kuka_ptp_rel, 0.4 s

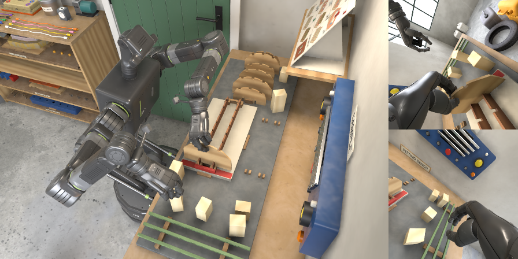R joints 146 78 -92 99 -88 93 -160, 455 -441 240, 3 0 -100, 100 0 3, 16, tips 15 32 124, 24 62 125, 7 62 125, -10 40 66, -21 39 60. L joints 125 4 -89 90 91 -52 -4, 472 -189 156, 43 -5 -90, 0 100 -5, 2, tips 15 -38 124, 24 -54 126, 7 -55 125, -10 -43 56, -22 -42 51. Torso joints 160. Base. Camera 755 -819 1071, -30 58 -76, 92 37 -8

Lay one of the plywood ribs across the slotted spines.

R: GRIP(15.2)
L: PTP_REL {A1 -0.38, A2 0.14, A3 -0.27, A4 0.42, A5 -0.59, A6 0.30, A7 0.35}
L: GRIP(0.0)
